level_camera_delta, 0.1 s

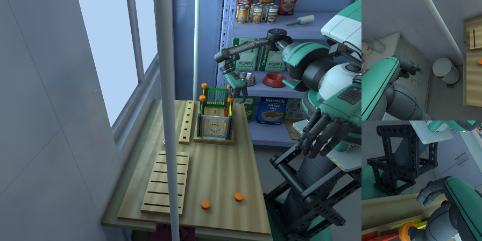R 271 559 956, 0 100 0, 66 0 -75, 46, tips 15 16 124, 24 77 125, 6 77 125, -10 40 66, -21 39 59. L 317 336 386, 0 100 0, 90 0 44, 96, tips 15 12 123, 21 -106 124, 4 -106 125, -13 -107 122, -28 -104 102. Base. Camera 754, -1 59 81, 100 1 0

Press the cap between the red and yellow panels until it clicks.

R501512500500500499499t500500500i500500500m500500500r500500500l500500500 L499500501 B500500500
